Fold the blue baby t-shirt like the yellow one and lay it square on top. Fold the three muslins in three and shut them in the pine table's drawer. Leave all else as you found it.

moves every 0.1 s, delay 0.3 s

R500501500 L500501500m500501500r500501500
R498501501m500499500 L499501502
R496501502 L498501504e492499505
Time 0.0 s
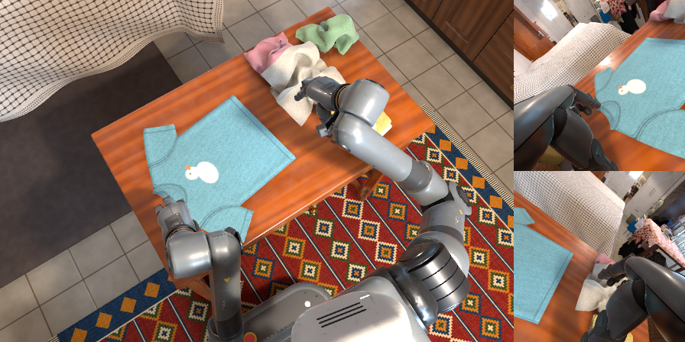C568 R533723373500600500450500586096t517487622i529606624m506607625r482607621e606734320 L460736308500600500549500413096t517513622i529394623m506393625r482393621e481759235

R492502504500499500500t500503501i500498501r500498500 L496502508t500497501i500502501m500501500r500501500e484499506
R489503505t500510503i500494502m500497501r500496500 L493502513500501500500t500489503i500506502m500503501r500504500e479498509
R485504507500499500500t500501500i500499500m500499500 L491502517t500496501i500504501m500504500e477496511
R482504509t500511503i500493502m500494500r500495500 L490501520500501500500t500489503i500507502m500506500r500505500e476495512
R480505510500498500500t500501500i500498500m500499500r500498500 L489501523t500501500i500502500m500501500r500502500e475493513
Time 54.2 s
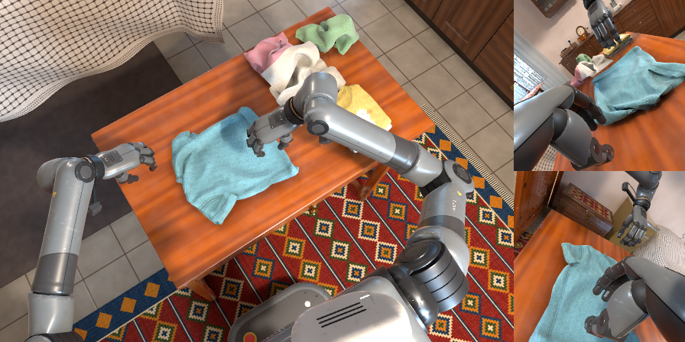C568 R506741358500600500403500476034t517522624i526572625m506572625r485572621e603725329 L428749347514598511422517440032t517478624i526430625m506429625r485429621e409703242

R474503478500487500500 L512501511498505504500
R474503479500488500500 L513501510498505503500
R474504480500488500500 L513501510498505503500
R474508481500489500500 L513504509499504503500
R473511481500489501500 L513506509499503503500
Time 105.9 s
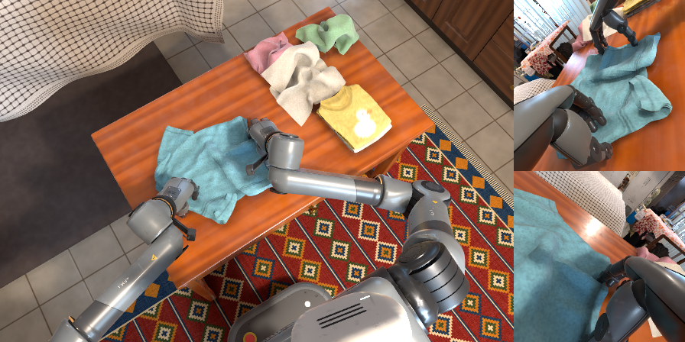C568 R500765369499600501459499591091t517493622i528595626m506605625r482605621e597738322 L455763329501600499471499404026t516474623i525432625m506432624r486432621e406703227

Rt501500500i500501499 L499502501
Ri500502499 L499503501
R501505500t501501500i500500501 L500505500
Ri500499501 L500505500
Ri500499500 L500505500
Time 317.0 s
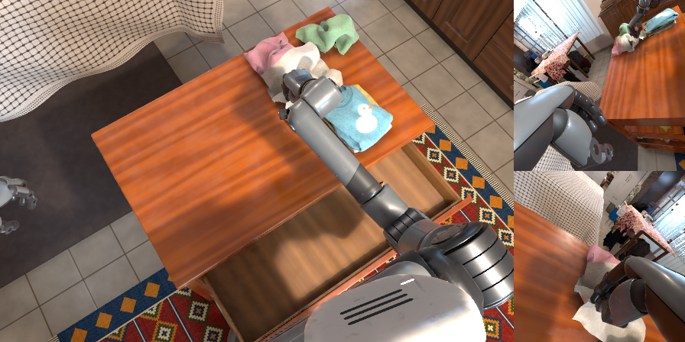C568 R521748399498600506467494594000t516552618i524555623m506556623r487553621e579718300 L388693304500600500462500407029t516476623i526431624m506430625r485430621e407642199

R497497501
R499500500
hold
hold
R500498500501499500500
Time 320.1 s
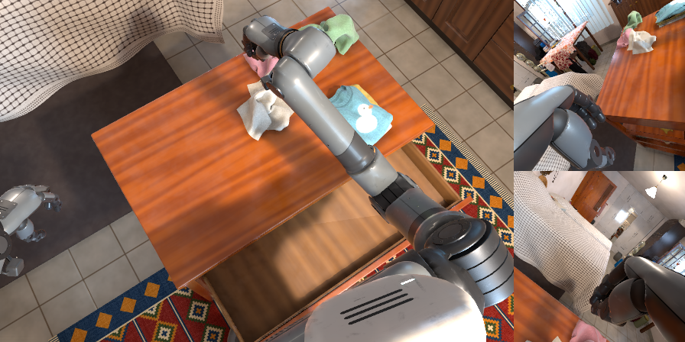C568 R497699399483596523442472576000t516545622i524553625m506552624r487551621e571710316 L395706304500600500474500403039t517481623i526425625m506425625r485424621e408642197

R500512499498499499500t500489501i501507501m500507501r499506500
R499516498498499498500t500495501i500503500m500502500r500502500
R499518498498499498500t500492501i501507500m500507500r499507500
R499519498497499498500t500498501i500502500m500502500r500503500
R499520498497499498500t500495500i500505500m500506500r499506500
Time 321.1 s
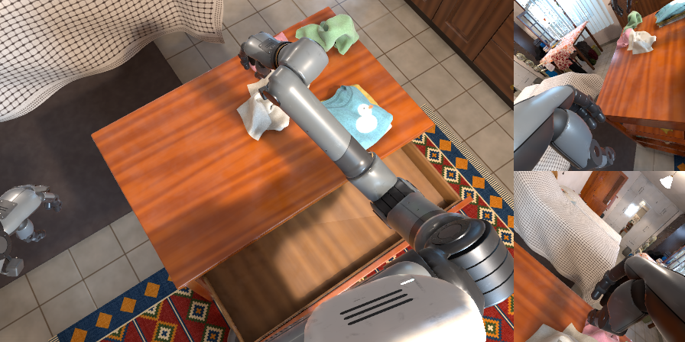C568 R497713397488598516438480576016t516531624i525563625m506563625r486563621e572711313 L395706304500600500474500403039t517481623i526425625m506425625r485424621e408642197

R500525498498499498500t500495500i500504500m500505500r500504500
R500525499498499498500t500499500i500502500m500502500r500501500
R499526499498499498500t500495500i500505500m500505500r500505500
R499527498498499498500t501500500i500501500m500501500r500501500
R499527498498499498500t500495500i500504500m500504500r500505500
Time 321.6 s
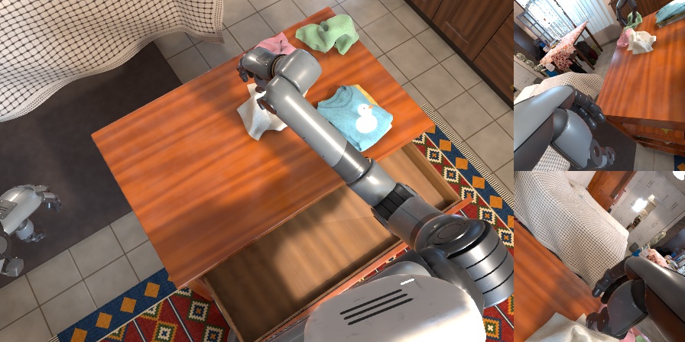C568 R496725396491599511436486576026t517526624i525568625m506568625r486568621e573713311 L395706304500600500474500403039t517481623i526425625m506425625r485424621e408642197

R499527499497499498500t500500499i500500499m500499500r500499500
R499529499497499498500t500494500i500505500m500504500r500505500
R499531498498499498500t500499500i500500499m500500499r500500499
R499532498498499498500t500494500i500505500m500506500r499506500
R499532499498500499500t500495500i500505500m500505500
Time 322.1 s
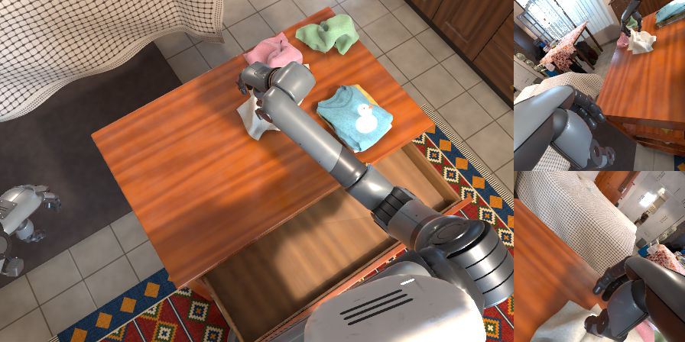C568 R496740395495600506434492575035t517522624i526572625m506573625r485573621e572714310 L395706304500600500474500403039t517481623i526425625m506425625r485424621e408642197

R499529499498500499500
R499525499t500499500i500501500m500501500r500500499
R499518499499499499500t500499500i500501500m500501500r500501500
R500513499
R500508500
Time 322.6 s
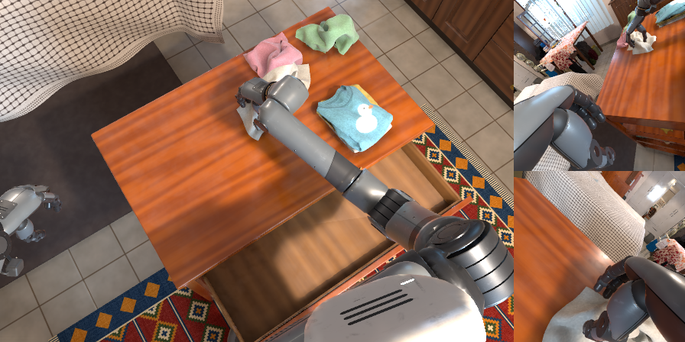C568 R495756394498600502433498574047t517515624i526578625m506578624r485578621e571714309 L395706304500600500474500403039t517481623i526425625m506425625r485424621e408642197

hold
R500501500
hold
hold
R501500499500502499500
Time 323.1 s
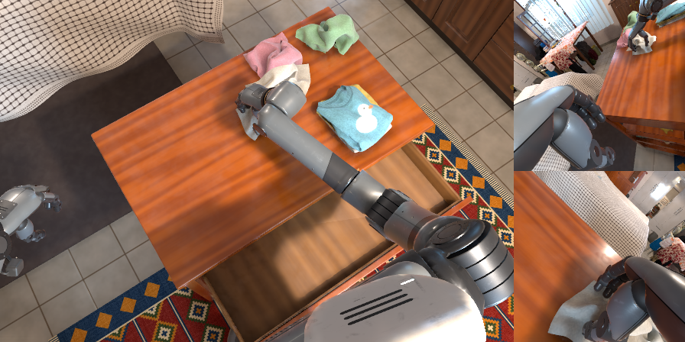C568 R495762394499600501433499574048t517515624i526579625m506579624r485579621e570714308 L395706304500600500474500403039t517481623i526425625m506425625r485424621e408642197

R501498499500503499500t500499500i500501500m500501500r500501500
R501496498500505500500
R502494497500508500500
R502493496500511499500t500498500i500501500m500501500r500502500e499502495
R501494496499513499500t500499500r500501500e502501499
R500497496500515500500t500498500i500501500m500501500r500502500e500501498
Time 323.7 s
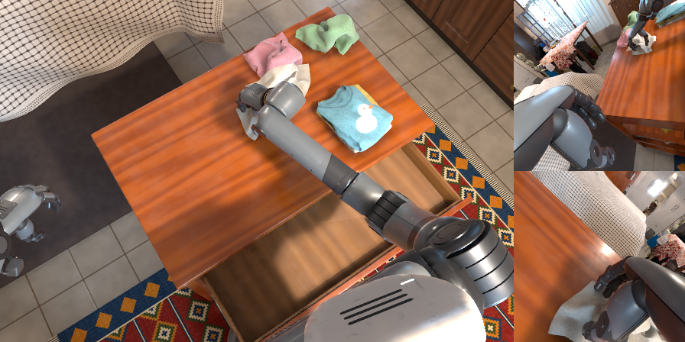C568 R495761393500600501436499577049t517514624i527580625m506580624r484580621e569715307 L395706304500600500474500403039t517481623i526425625m506425625r485424621e408642197

R500500496500516500500t500499500r500501500e497501497
R499501496500516500500t500499500i500501500m500501500e497500499
R498501496500516500500i500501500m500501500e498499503
R499501497500515500500e497499502
R499503499500512500500e497498503
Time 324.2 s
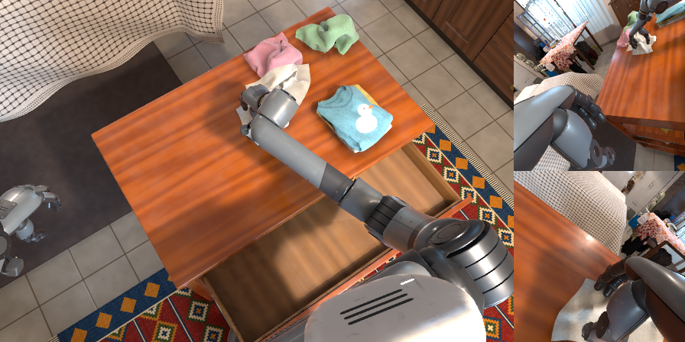C568 R496758391500600500458500591052t517512624i527581625m506581624r484582621e569716305 L395706304500600500474500403039t517481623i526425625m506425625r485424621e408642197

R499506499500509500500e499498505
R500510500500506499500e500498504
R501512500500504499500e500499502
R500510500
R500506500500501500500
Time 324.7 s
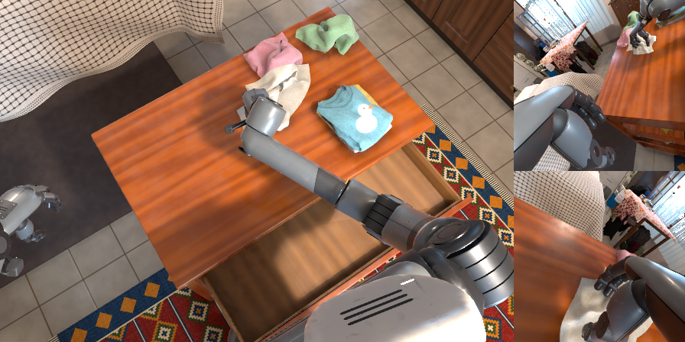C568 R495759390500600500482500598053t516512624i527581625m506582624r484582621e568715307 L395706304500600500474500403039t517481623i526425625m506425625r485424621e408642197

hold
hold
R500502500
R500503500
R500504500
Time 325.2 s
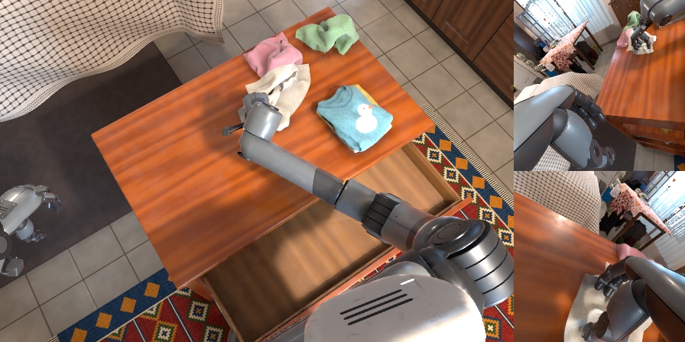C568 R495763390501600500487500599053t516512624i527581625m506582624r484582621e567715307 L395706304500600500474500403039t517481623i526425625m506425625r485424621e408642197

R500504500
R500504500
R500504500
R500504500
R500504500
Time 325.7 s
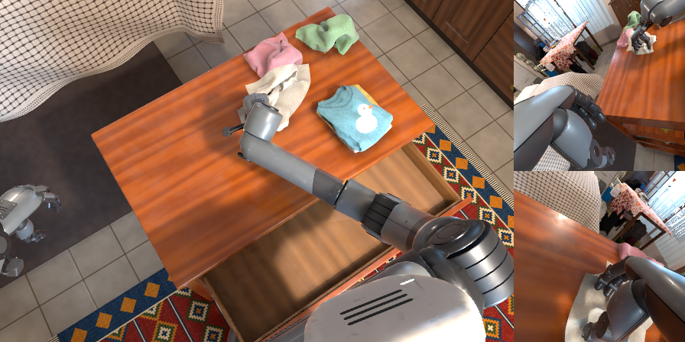C568 R495764390501600500486500599053t516512624i527581625m506582624r484582621e567715307 L395706304500600500474500403039t517481623i526425625m506425625r485424621e408642197

R500504500
R500504500
R500505500t500501500i500499500r500497500
Rt501509500i500495500m500498500r501494500
Rt501516498i499492499m500496499
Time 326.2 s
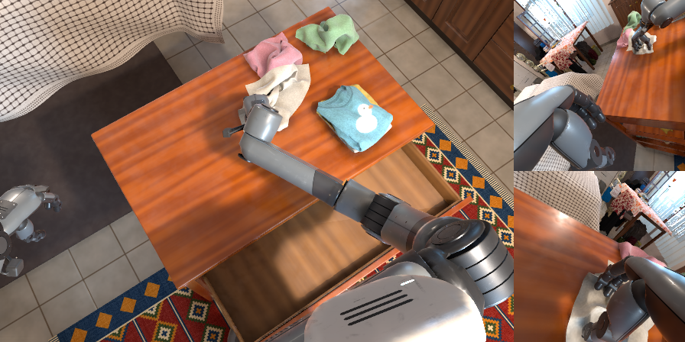C568 R495765390501600500486500599053t516512624i527581625m506581624r484582621e567715307 L395706304500600500474500403039t517481623i526425625m506425625r485424621e408642197

Rt501518497i499490499m500494499r500496500
R501505499t501514498i499490499m500494500r500495500
Rt500505500m500495501r501494500
R501505499t500499501i500497500m500496501r501494500
Rt499496501i500498500m500497500r501494500
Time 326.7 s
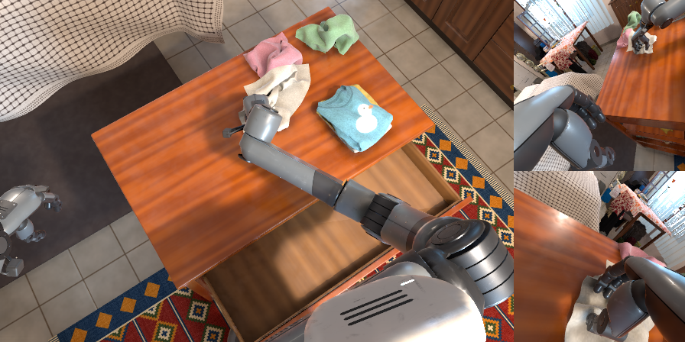C568 R495765390501600501486500599030t518529622i526574624m506576623r485576621e567715307 L395706304500600500474500403039t517481623i526425625m506425625r485424621e408642197

Rt499496501r500495500
Rt500497501i500500501
R501506499t500498501m500499501
Rt500496501i500502501m500501501r500502500
R501506499499500500500t500493500i500505500m500503500r499507500
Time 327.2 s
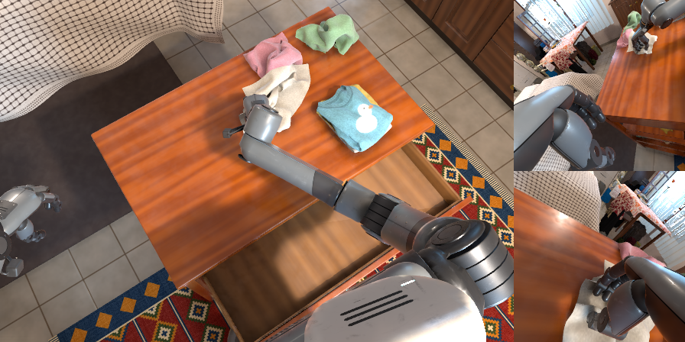C568 R495765390501600501486499599026t517528623i526569624m506571624r486567621e567715307 L395706304500600500474500403039t517481623i526425625m506425625r485424621e408642197

Rt500492500i501506500m500504500r499509500
Rt500493500
R501505500t500494500i500505501m500503501
Ri500505501m500503501
Ri500505501m500503501
Rt500502500i500501500m500501500r500497500
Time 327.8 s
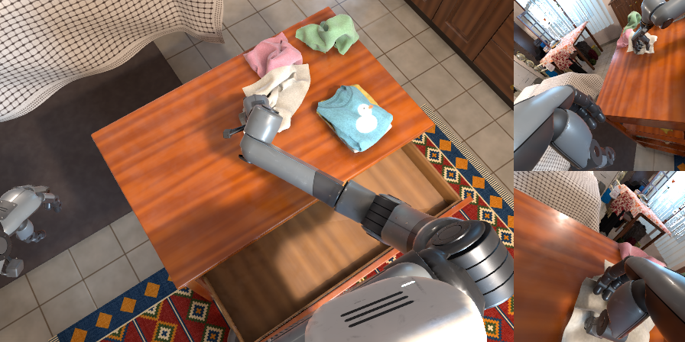C568 R495765390500600501486499599037t517520623i526572624m506574624r485574621e567715307 L395706304500600500474500403039t517481623i526425625m506425625r485424621e408642197

Rt500512499i500495500m500498500r501494500
Rt501523496i499489498m500494499
Rt502528492i499484496m500492498
Rt502523492i499485496m500491498r500496500
Rt501508498i499493499m500494500r500495500
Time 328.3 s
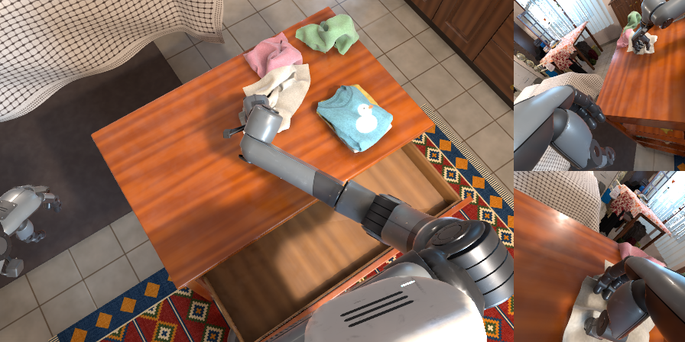C568 R495765390500600501486499599033t517524623i526572624m506574624r485571621e567715307 L395706304500600500474500403039t517481623i526425625m506425625r485424621e408642196

R500504499t500496503i500499501m500497501r501494500
Rt500493504i500500501r500495500
R500505500t499492503i500501501m500500501r500495500
Rt499493502i500502501m500500501r500496500
R501506499t499495502
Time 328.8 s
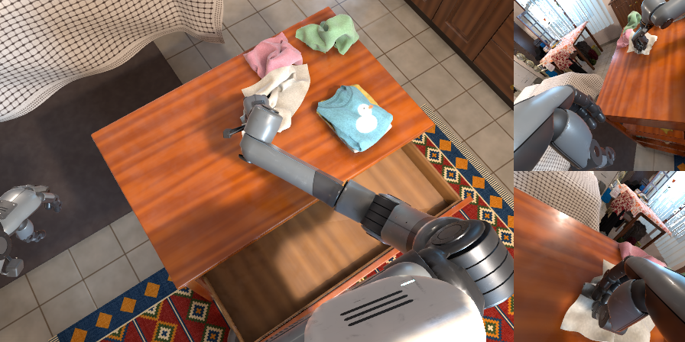C568 R495766390500600501486500599003t518543619i525560622m506564623r486564621e567715307 L395706304500600500474500403039t517481623i526425625m506425625r485424621e408642197

Rt499494502i500504501m500502501r500502500
R501505499t499491502i501507502m500504501r499507500
Rt499489502i501508502m500505501r499508500
Rt500489502i501508502m500505502
R501506500t500491501i501508501m500504501r500503500
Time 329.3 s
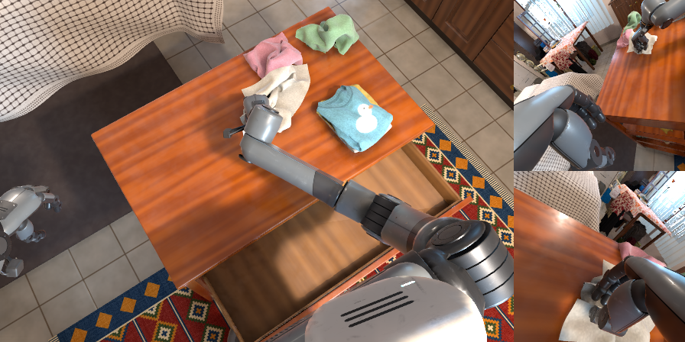C568 R495765390500600501486499599010t517536622i525561623m506564623r486561621e567715307 L395706304500600500474500403039t517481623i526425625m506425625r485424621e408642197

Rt500493501m500504501
Ri501506501
Rt500503500i500503501m500502501r500497500
R501505500t501514498i500496500m500498500r500495500
Rt502524493i499490497m500494498
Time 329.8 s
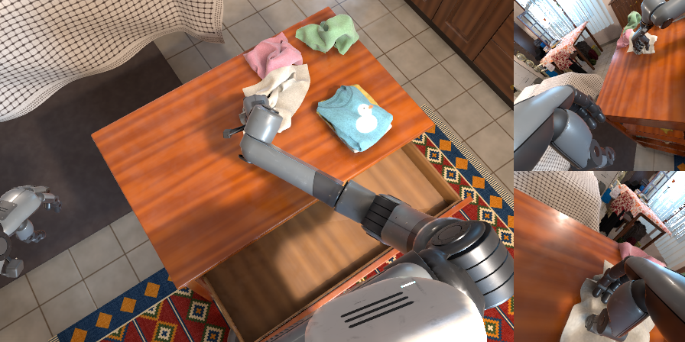C568 R495765390500600501486499599028t517523624i525567624m506568624r486568621e567715307 L395706304500600500474500403039t517481623i526425625m506425625r485424621e408642196

Rt503529490i499485496m500492498
R501505500t502522491i499487496m500492498r500497500
Rt502512495
Rt501508497m500497500r500496500
R500505500t501502500i499494499m500499501
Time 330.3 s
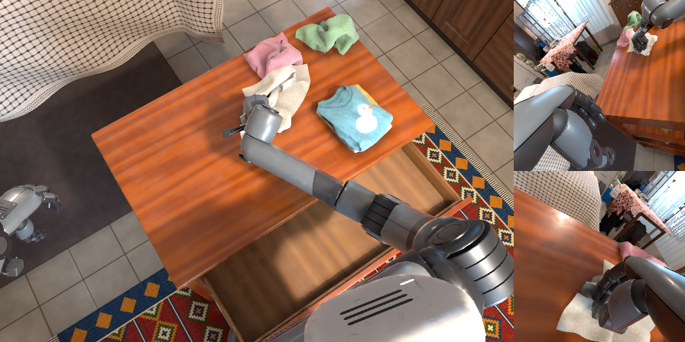C568 R495766390500600500486500599000t518546618i525560622m506562622r486563621e567715307 L395706304500600500474500403039t517481623i526425625m506425625r485424621e408642196

Rt500498502i500496500m500500501r500497500
Rt500495502i500498500r500497500
R501506499t500496502
Rt500494502i500500501m500501501r500501500
Rt500491504i500501502m500500502
Rt500498502i500501501m500501501r500499500
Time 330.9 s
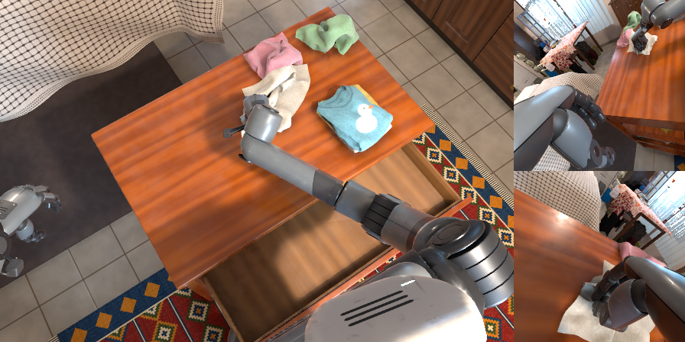C568 R495765390500600501486499599000t517545620i525559623m506559623r486558621e567715307 L395706304500600500474500403039t517481623i526425625m506425625r485424621e408642197

R501506499t501509497i500496498m500498499r500497500
Rt501513496i500494498m500496499r500496500
Rt501512496i499493498m500496499
R501505499t502515494i499490497m500495499
Rt503520490i499487495m500494497r500499500
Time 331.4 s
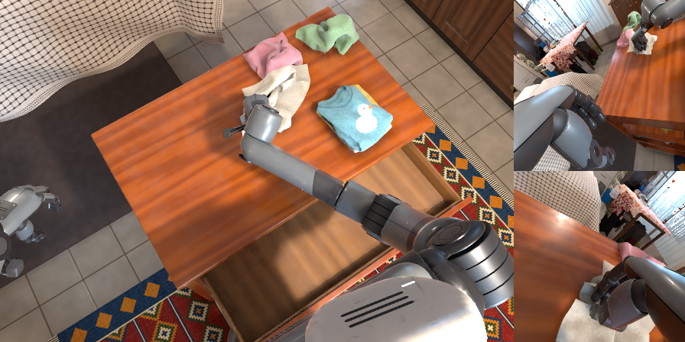C568 R495765390500600501486499599002t517541622i525558624m506559624r487557621e567715307 L395706304500600500474500403039t517481623i526425625m506425625r485424621e408642197

Rt504523488i499485494m500492497r500498500
Ri499485493
Ri499487494
Rm500491496
Rt505518490
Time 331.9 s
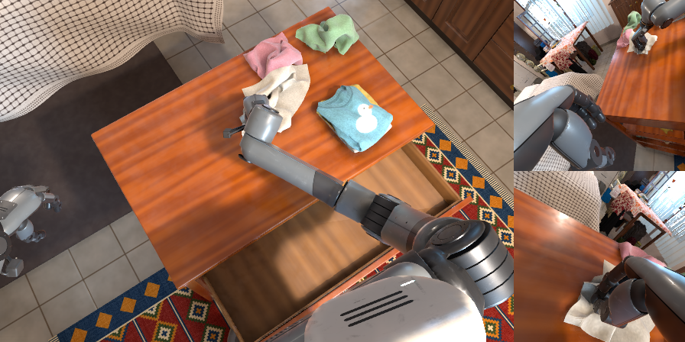C568 R495765390500600500486500599000t516550619i524554623m506557624r487554621e567715307 L395706304500600500474500403039t517481623i526425625m506425625r485424621e408642196

hold
R500501500500500500500i499486494
Rr500499499
R500501500
R500498499499499500500r500499500
R500494499t506519490
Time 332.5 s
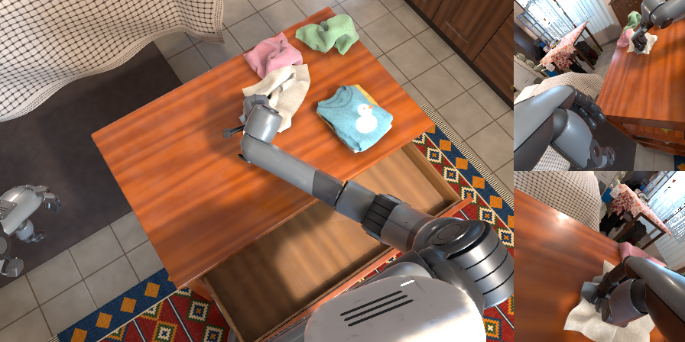C568 R495765390500600501486500599000t515551619i524554623m506556624r487553621e567715307 L395706304500600500474500403039t517481623i526425625m506425625r485424621e408642196

R499490499500499500500
R498488499500499500500
R497487500500498500500m500491496
R497486500500498500500i499485493
R497486499500498500500r500499500
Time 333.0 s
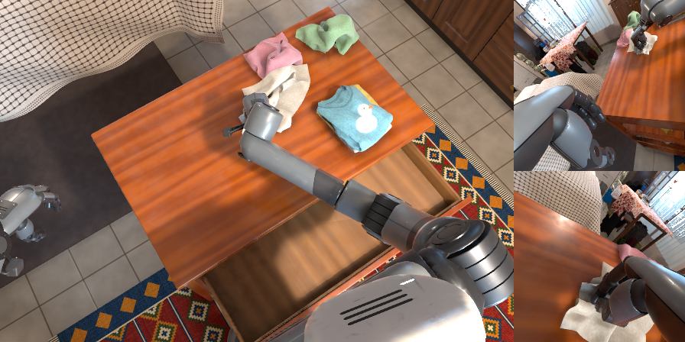C568 R495762390500600500485500599000t515551619i524554623m506556624r487552621e567715307 L395706304500600500474500403039t517481623i526425625m506425625r485424621e408642197

R497487498500498500500
R496487498500498500500
R495487499499498500500
R495487499499498500500
R495488498500497500500
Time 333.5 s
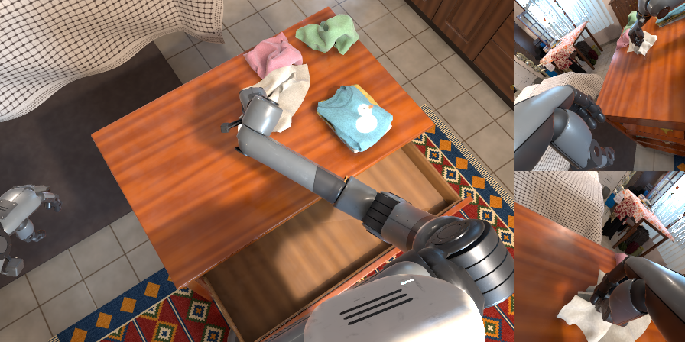C568 R493754389500600500481500598000t515551619i524554623m506556624r487551621e568715307 L395706304500600500474500403039t517481623i526425625m506425625r485424621e408642197

R495488497500497500500
R495488497500498500500
R494488497500497500500
R493487498500497500500
R494488498500497500500
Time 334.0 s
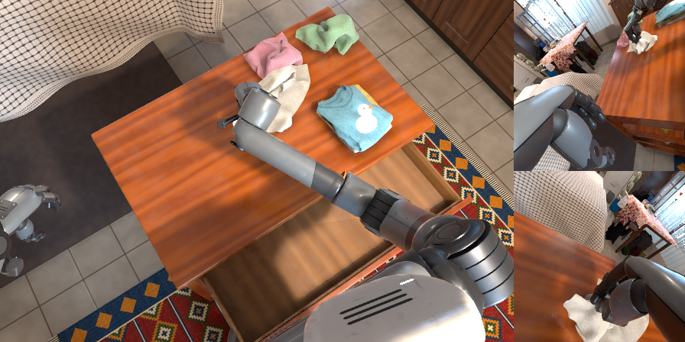C568 R490747388500600500477500597000t515551619i524554623m506556624r487551621e566714309 L395706304500600500474500403039t517481623i526425625m506425625r485424621e408642197

R495489497500497500500
R495491497500498500500
R495493498500498500500
R496496499
R498497499
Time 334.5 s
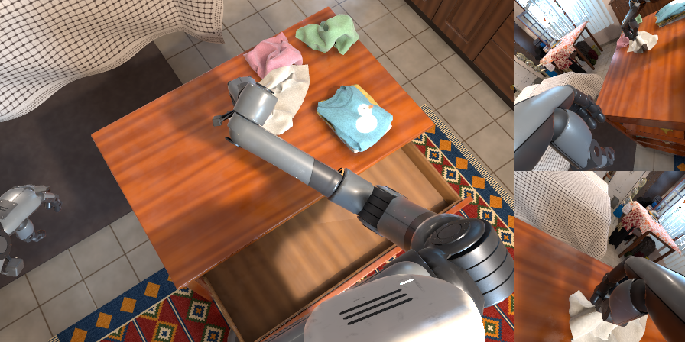C568 R487740387500600500471500596000t515551619i524554623m506556624r487551621e565713310 L395706304500600500474500403039t517481623i526425625m506425625r485424621e408642197

hold
hold
hold
R498501499
R496501498
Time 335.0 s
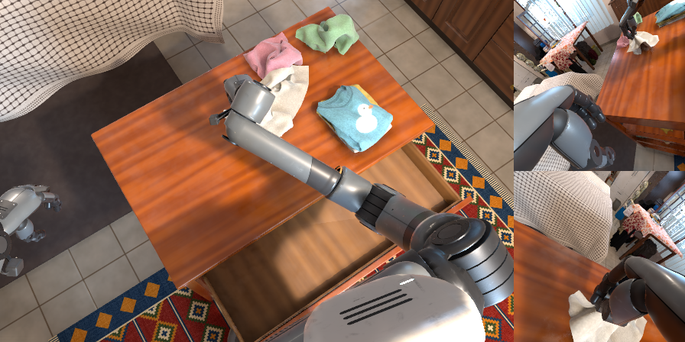C568 R486737386500600500470500595000t515551619i524554623m506556624r487551621e564712311 L395706304500600500474500403039t517481623i526425625m506425625r485424621e408642197

R493501496500499500500
R491501494
R489502493e496498502
R488502492e499496506
R487501491e500495509
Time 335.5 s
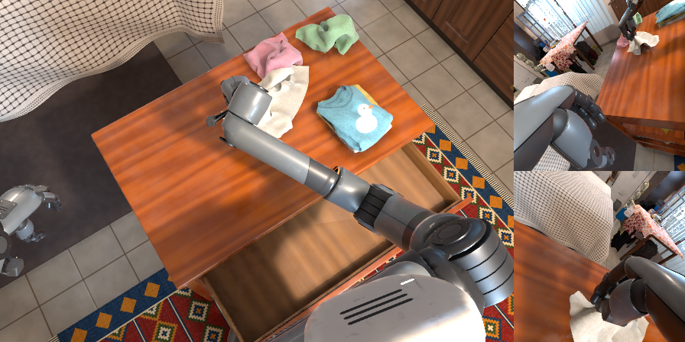C568 R483737384500600500469500595000t515551619i524554623m506556624r487551621e563712311 L395706304500600500474500403039t517481623i526425625m506425625r485424621e408642197

R486501490e497496505
R486502489e494498501
R486501489e495497503
R486502489500500501500e498495507
R487502489e496496505
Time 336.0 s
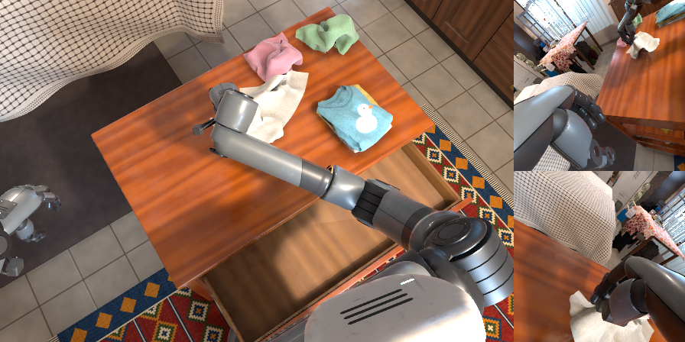C568 R476737380500600500469500595000t515551619i524554623m506556624r487551621e561711313 L395706304500600500474500403039t517481623i526425625m506425625r485424621e408642196

R488502489e493498501
R487502489e494496503
R487502489e496494507
R488502489e495496505
R488503489e493498501
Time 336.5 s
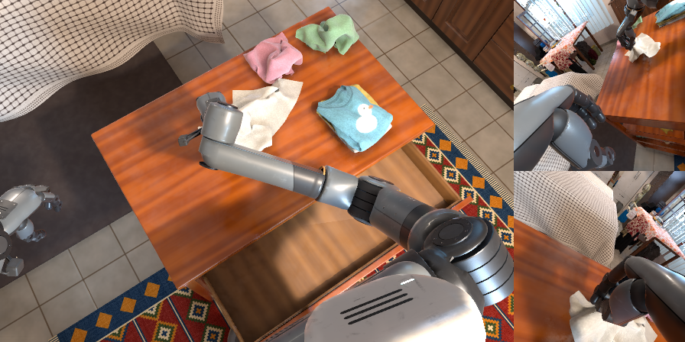C568 R469738373500600500469500595000t515551619i524554623m506556624r487551621e559709315 L395706304500600500474500403039t517481623i526425625m506425625r485424621e408642196

R488503488e494496503
R489502488500499500500e496494506
R489503489e495495504
R489504488e493497500
R489503487e494496502
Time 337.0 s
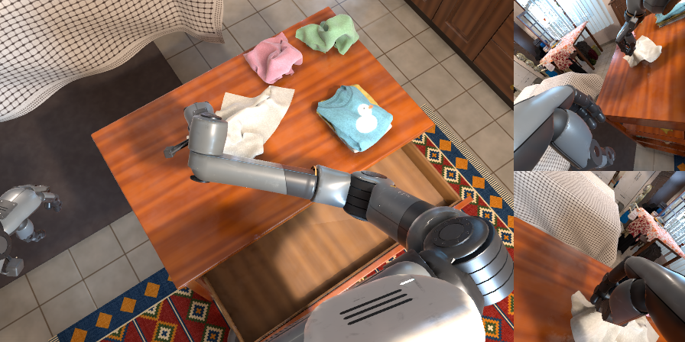C568 R462739367500600500469500595000t515551619i524554623m506556624r487551621e556707317 L395706304500600500474500403039t517481623i526425625m506425625r485424621e408642196

R490504487e496495506
R491505487e496496504
R491505486500499500500e495495504
R491505485e496494505
R491505486e495496502
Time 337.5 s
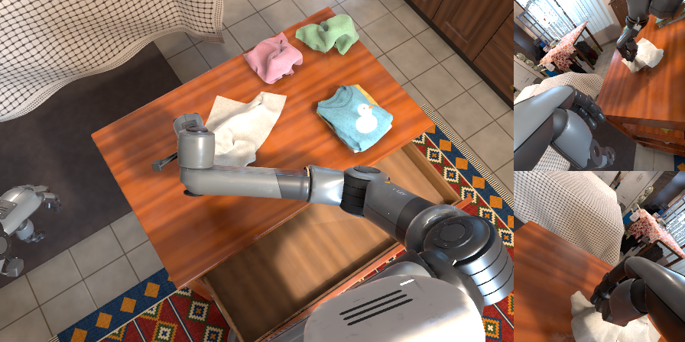C568 R456740360500600500468500595000t515551619i524554623m506556624r487551621e553705319 L395706304500600500474500403039t517481623i526425625m506425625r485424621e408643197

R491505486499499500500
R492506485
R493506485
R493506484500499500500
R493506485
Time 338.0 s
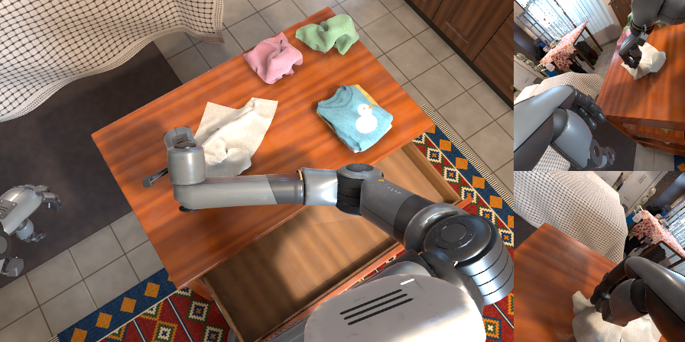C568 R451743352500600500467500594000t515551619i524554623m506556624r487551621e550703319 L395706304500600500474500403039t517481623i526425625m506425625r485424621e408642197

R494505488
R496504490
R497504493
R498503495
R499502497
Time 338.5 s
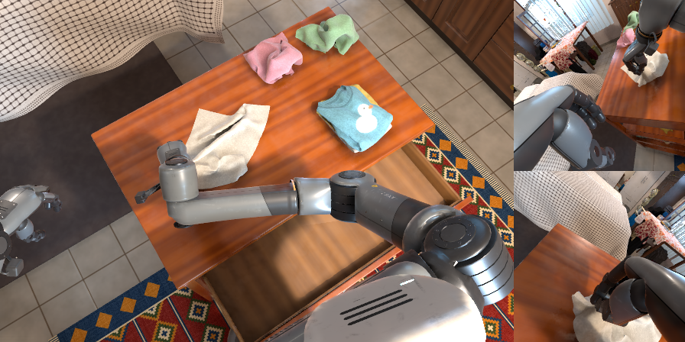C568 R447745345500600500466500594000t515551619i524554623m506556624r487551621e547704316 L395706304500600500474500403039t517481623i526425625m506425625r485424621e408642197

hold
hold
hold
Rm500490495 Lt500501500i500499500
R501501499500499500500 Lt500505500i500495500m500495500r500496500
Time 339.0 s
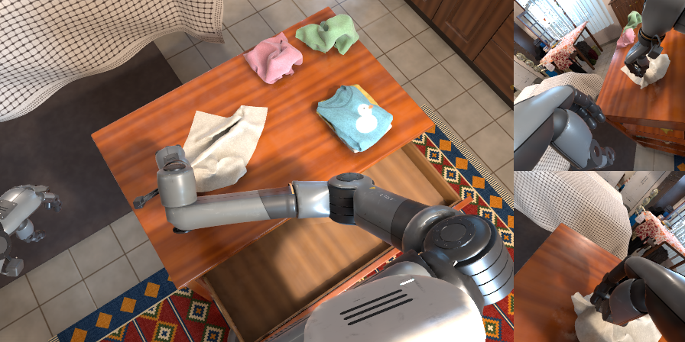C568 R447746343500600500466500594000t515551619i524554623m506556624r487551621e546705315 L395706304500600500474500403039t517481623i526425625m506425625r485424621e408642197

R503501496 L501501501500499500500t500503500i500497500m500498500r500498500
R505501493500499500500 Lt500504500i500497500m500497500r500497500
R506501491500498501500 L502501502500498500500t500502500
R509503489500497500500 L502502503500497500500
R511503487500497500500 L503503503500497500500
